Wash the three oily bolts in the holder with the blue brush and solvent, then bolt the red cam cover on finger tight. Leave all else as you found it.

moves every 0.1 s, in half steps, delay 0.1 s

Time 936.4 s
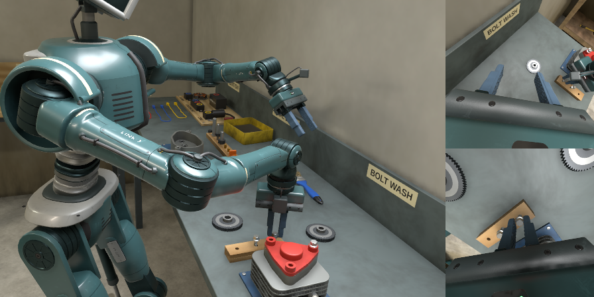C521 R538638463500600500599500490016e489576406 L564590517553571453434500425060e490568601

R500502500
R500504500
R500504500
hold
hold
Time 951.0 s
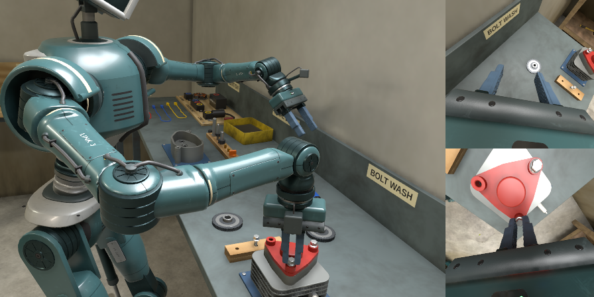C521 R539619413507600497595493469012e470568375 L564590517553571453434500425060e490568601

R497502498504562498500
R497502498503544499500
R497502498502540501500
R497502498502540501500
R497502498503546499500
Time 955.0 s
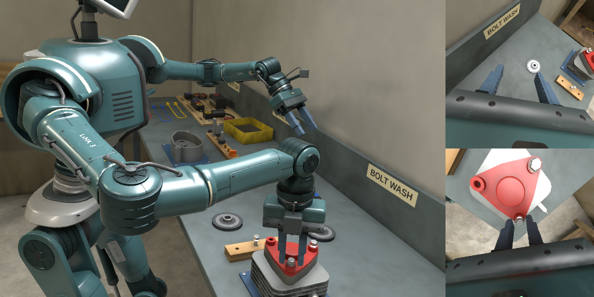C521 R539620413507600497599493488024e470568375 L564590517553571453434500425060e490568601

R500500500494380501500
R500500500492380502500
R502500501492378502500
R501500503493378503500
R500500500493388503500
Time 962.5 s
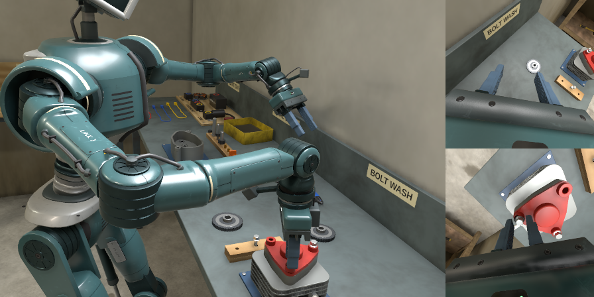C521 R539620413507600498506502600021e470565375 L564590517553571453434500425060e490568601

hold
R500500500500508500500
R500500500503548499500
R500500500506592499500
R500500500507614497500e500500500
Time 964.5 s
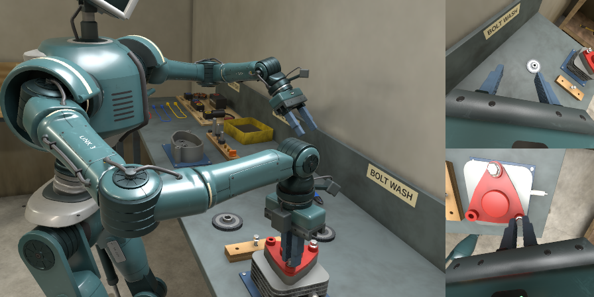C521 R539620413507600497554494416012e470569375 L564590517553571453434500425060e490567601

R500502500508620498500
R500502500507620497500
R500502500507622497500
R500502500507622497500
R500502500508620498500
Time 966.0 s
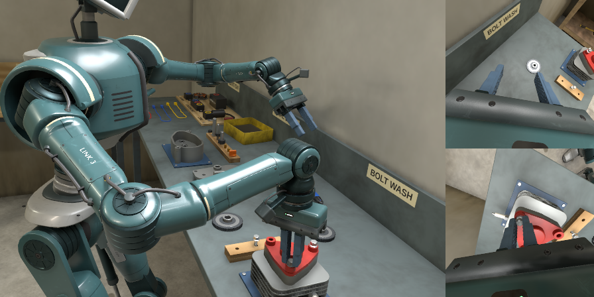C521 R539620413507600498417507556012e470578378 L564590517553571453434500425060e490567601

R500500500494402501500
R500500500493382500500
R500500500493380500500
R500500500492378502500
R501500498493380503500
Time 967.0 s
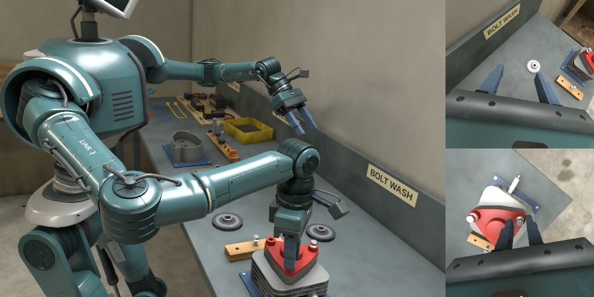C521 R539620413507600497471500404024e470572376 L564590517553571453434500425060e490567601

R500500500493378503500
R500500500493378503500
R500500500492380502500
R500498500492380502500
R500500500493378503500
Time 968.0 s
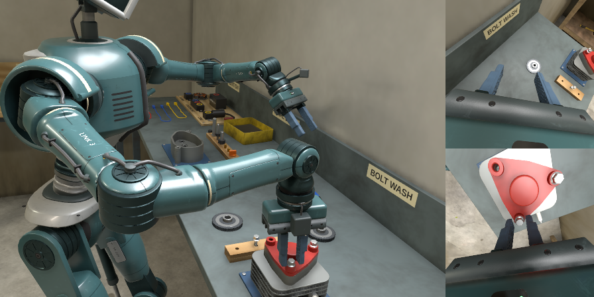C521 R539620413507600498598493520024e470567375 L564590517553571453434500425060e490567601

R501500503493380503500
R500500500493378503500
R500500500493388503500
R500500500494426501500
R500500500
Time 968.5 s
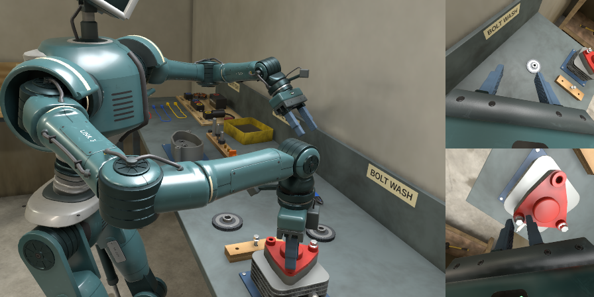C521 R539620413507600498519501598024e470565375 L564590517553571453434500425060e490567601

hold
R500500500500500500500
R500500500
hold
R500500500500500500476
hold
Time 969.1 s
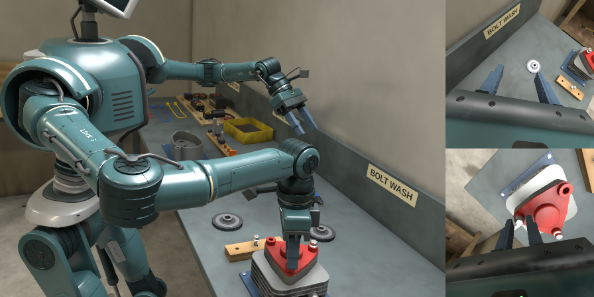C521 R539620413507600497506502600024e470565375 L564590517553571453434500425060e490567601

hold
hold
R500500500500508500500
R500500500503548499500
R500500500507592497500
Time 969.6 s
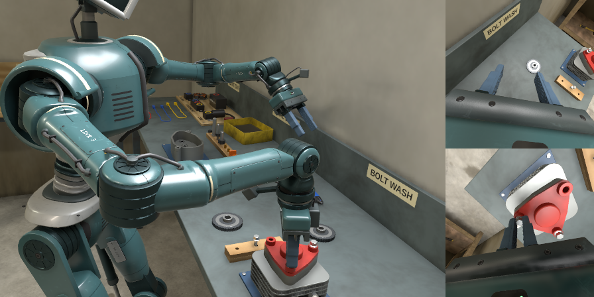C521 R539620413507600497512502599012e470565375 L564590517553571453434500425060e490567601

R500500500507616497500
R500500500508620498500
R500500500508622498500e500502500
R500500500509622497500
R500500500507620497500
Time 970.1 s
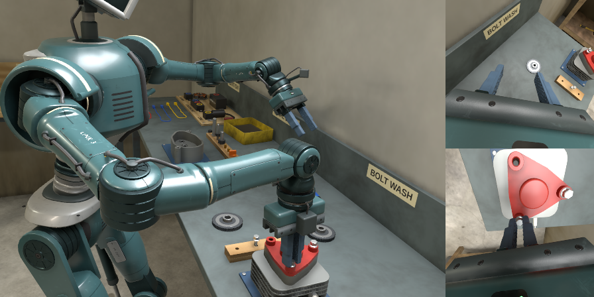C521 R539620413506600497587496550012e470566375 L564590517553571453434500425060e490568601

R500500500507618497500
R500500500507620497500
R500500500508622495500
R500500500508620495500
R500500500507622497500
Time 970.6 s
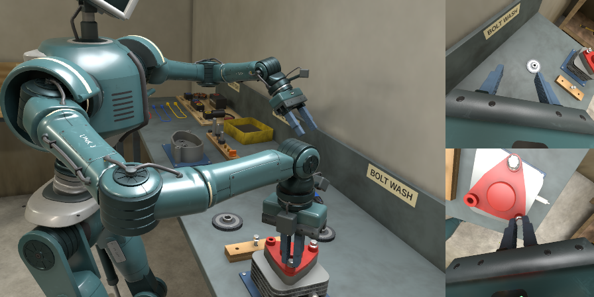C521 R539620413507600497584493447012e470568375 L564590517553571453434500425060e490568601

R500500500507620497500
R500500500507622497500
R500500500508620498500
R500500500508620498500
R500500500507622497500
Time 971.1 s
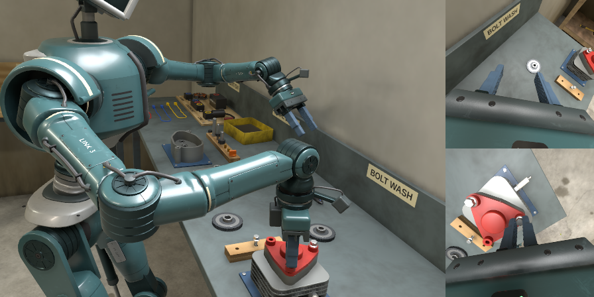C521 R539620413507600498482499402012e470571376 L564590517553571453434500425060e490568601

R500500500507618497500
R500500500506590499500
R500502500503560499500
R500502500503542499500
R500502500503540499500
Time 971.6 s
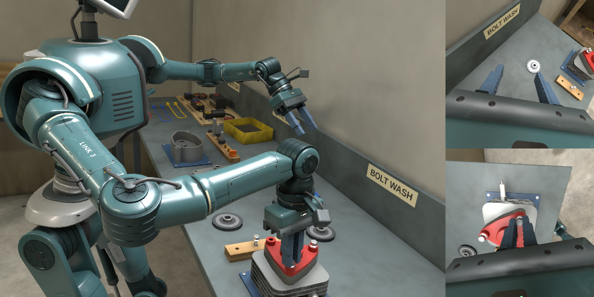C521 R539620413507600497416504445012e470574377 L563590517553571453434500425060e490568601

R500502500503540499500
R500500500500494500500
hold
hold
hold
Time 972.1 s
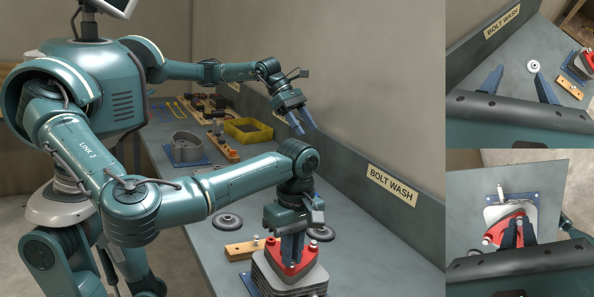C521 R539620413507600497412505453012e470574377 L564590517553571453434500425060e490568601

hold
R500500500500512500500
R500500500501522498500
R500500500501520498500
hold
hold
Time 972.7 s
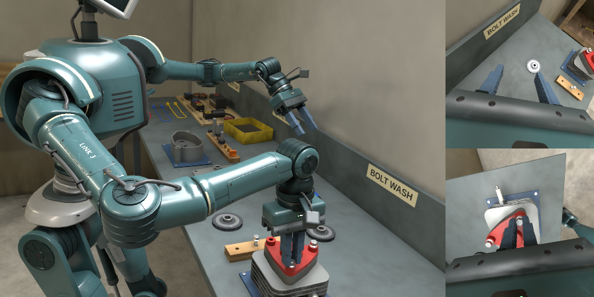C521 R539620413507600497408505462012e470575377 L564590517553571453434500425060e490568601

R500500500500502500516
hold
hold
hold
R500498500
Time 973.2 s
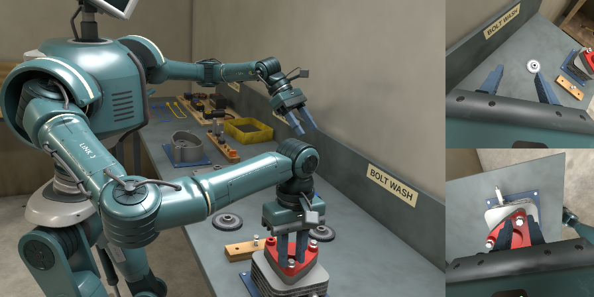C521 R539620413507600497407505463028e470575377 L564590517553571453434500425060e490568601

R500482500500498500500
R498464503500492500500
R486444515501480503500
R469434530501464503500
R445438553498446503500e499470490
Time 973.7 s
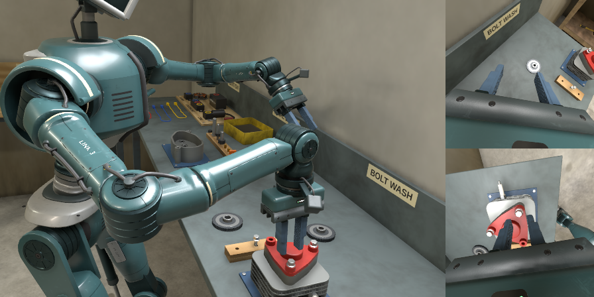C521 R538613414506600497410505457028e470572377 L564590517553571453434500425060e490568601

R430454572498432503500e499466490
R434480584498428506500e511476505
R451502592498426506500e524476518
R477528599500420507500e541494540
R499546602501416506500e549510557
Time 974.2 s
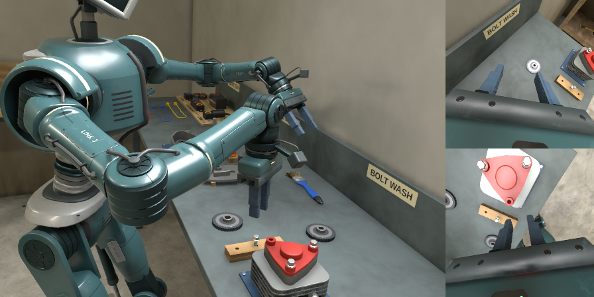C521 R523604432504600498449501414028e472565377 L563590517553571453434501425060e490567601

R516568598502416504500
R524580589502420504500
R521588568502434504500
R514586545502450501500
R508570522503468499500
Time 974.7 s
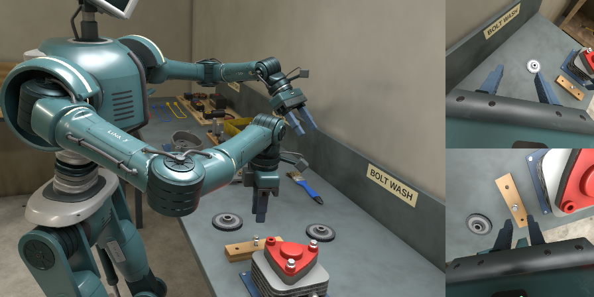C521 R526624457500600500521500402028e484571393 L564590517553571454434500425060e490567601

R505546508501482498500
R502522501
hold
hold
hold
hold
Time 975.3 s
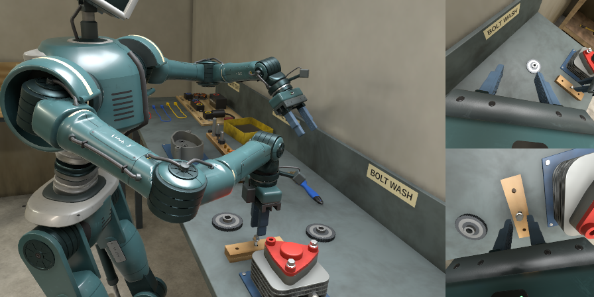C521 R527632459500600500533500405028e484575396 L564590517553571453434500425060e490567601

R497510501500490500500
R497520501502482501500
R497526501502486501500
R500524500500494500500
R500514500
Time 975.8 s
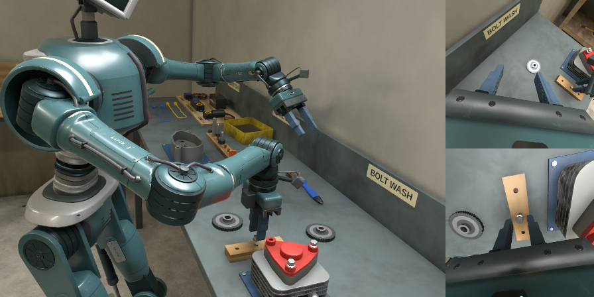C521 R527636459500600501541501409028e484577396 L564590517553571453434500425060e490567601

hold
R500500500
hold
R500500500500500500486
hold
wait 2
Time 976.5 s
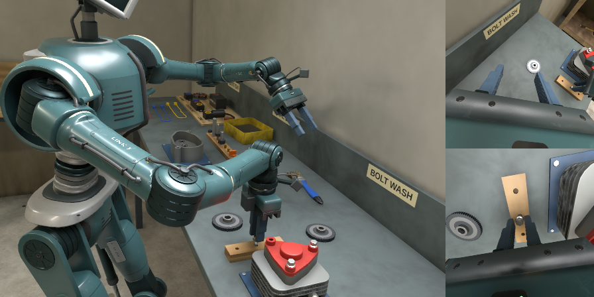C521 R527637459500600500541500409015e484577396 L564590517553571453434500425060e490567601

hold
R500504500
R500506500
R500506500
hold
hold
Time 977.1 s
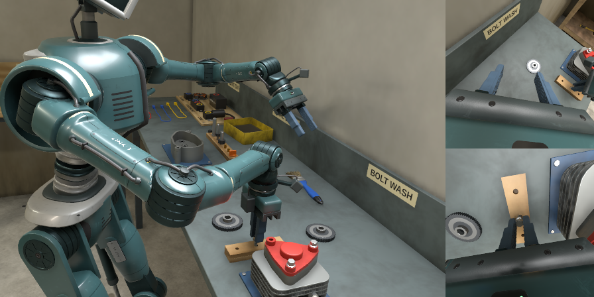C521 R527638459500600500541500409014e483578396 L564590517553571453434500425060e490567601

hold
R500502500
hold
hold
R500502500500500500486
hold
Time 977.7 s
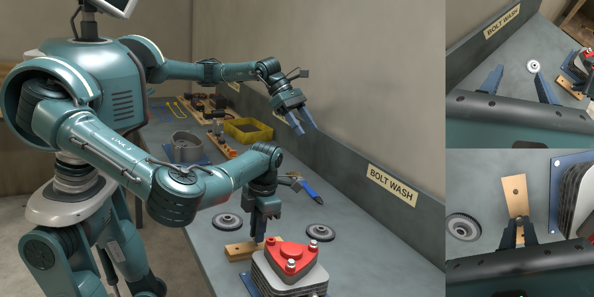C521 R527638459500600500541500409014e484578396 L563590517553571453434500425060e490567601

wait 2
R500500500
R500486500500498500500
R500468500500490500500
R500450500500466500500
R501442498500440500500
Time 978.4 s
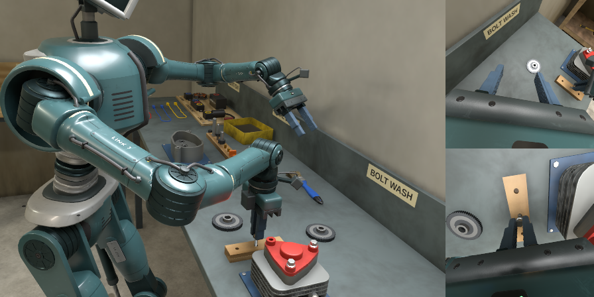C521 R527635459500600500543500410012e484576396 L564590517553571453434500425060e490567601

R502442497502422501500
R502444494502412501500
R502448494503410499500
R501450491501408498500
R503456488501408498500
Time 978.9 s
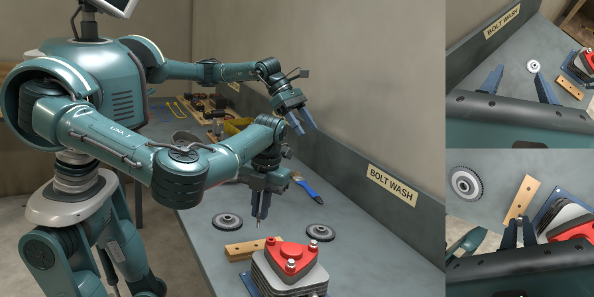C521 R527621458500600500590500457012e485568394 L564590517553571453434500425060e490567601

R504458486503408499500
R505460482502406501500
R502464478500408500500
R506468473501408498500
R506472468501408498500
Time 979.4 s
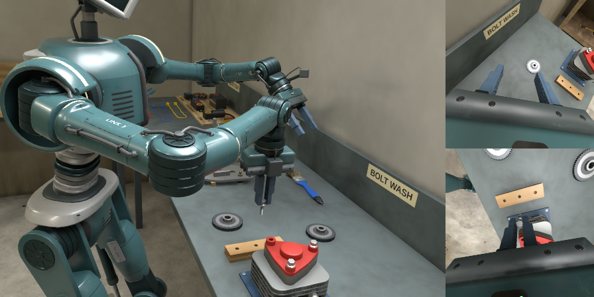C521 R528611454500600500595500531012e485561391 L564590517553571453434500425060e490567601

R508478462500408500500
R508486458500408500500
R509492453503408499500
R511496450503408499500
R511506450500418500500
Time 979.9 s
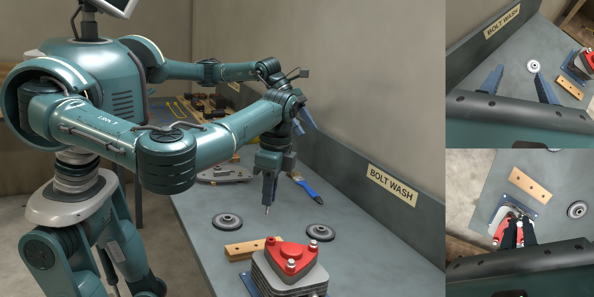C521 R530605443500600500534500594012e481558385 L564590517553571453434500425060e490567601

R508516455498428499500
R505524470500446500500
R503526485500466500500
R500518496500484500500
hold
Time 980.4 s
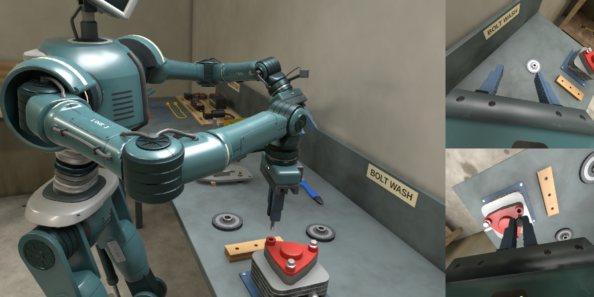C521 R532609434499600500479500598012e477559381 L563590517553571453434500425060e490567601

R500500500
hold
hold
R500504500
R500510500501498498500
R499512497
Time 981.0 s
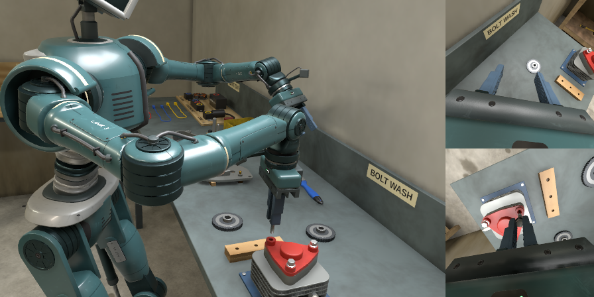C521 R532610434500600500477500597012e477560381 L564590517553571453434500425060e490567601

R499512497
R500512500
R500512500
R500512500
R498512499
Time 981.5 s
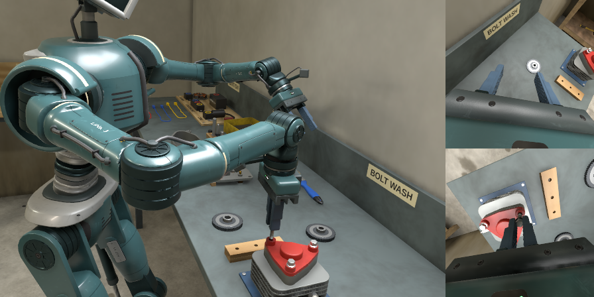C521 R532614434500600500476500597012e477561380 L564590517553571453434500425060e490567601

R500512500
R500510500
R500512500
R500512500
R501512498
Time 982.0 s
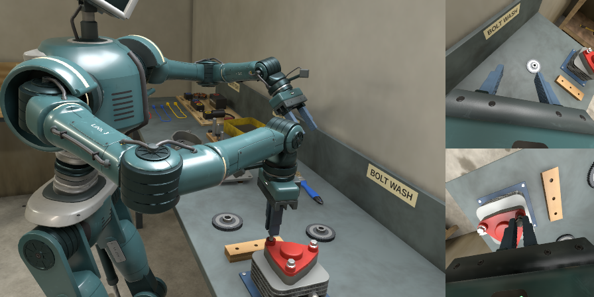C521 R531616434500600500476500597012e477562380 L564590517553571453434500425060e490567601

R500512500
R500512500
R500512500
R500510500
hold
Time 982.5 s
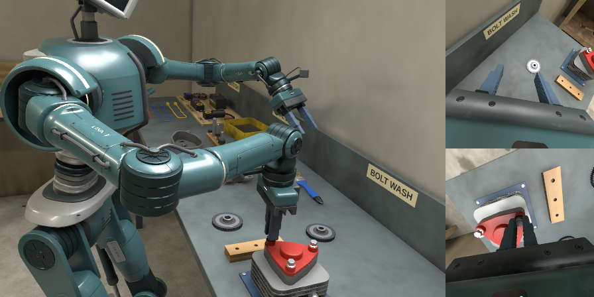C521 R531620434500600500475500597012e476564381 L563590517553571453434500425060e490567601

R501506498
hold
R500500500
R501500498
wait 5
R501502498500526500500
R499502497500564500500
R500504496499590502500
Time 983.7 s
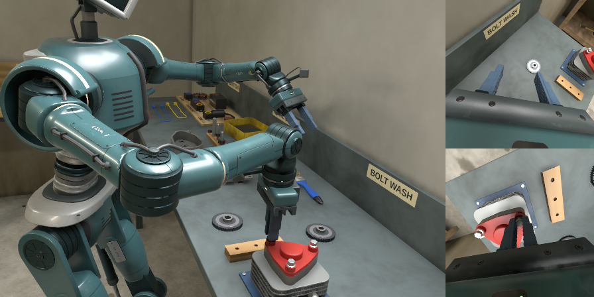C521 R531620434500600500477500597012e476564381 L563590517553571453434500425060e490567601

R500504496499598502500
R500504496499598502500
R500504496499598502500
R500504496497600501500
R500504496497600501500
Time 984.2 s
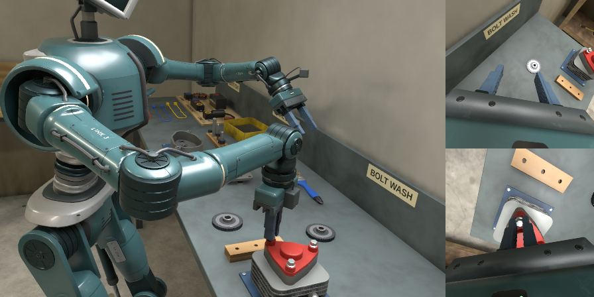C521 R531620434500600501561499579012e476566381 L563590517553571453434500425060e490567601

R500504496499600502500
R500502496499598502500
R500504496499600502500
R500504496497600501500
R500504496497600501500
